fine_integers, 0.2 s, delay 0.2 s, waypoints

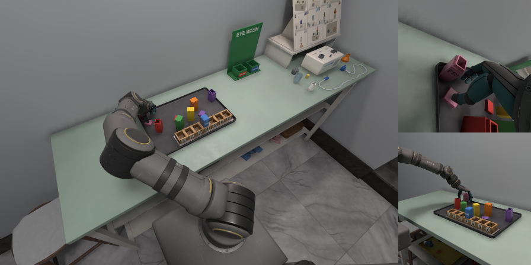R 613 21 28, -1 0 -100, 73 -68 -1, 39, tips 14 13 104, 17 65 105, 3 65 105. Base. Camera 3 121 666, 51 -31 -80, -52 -86 0
61290,2116,2828,-28769,-12456,49,3892,1377,1309,10425,1748,6453,10532,317,6467,10516,0,0,0

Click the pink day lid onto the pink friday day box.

60727,1640,3802,-28700,-12605,52,3727,1158,1518,10426,1742,6406,10530,319,6471,10512,-6,-12,-2
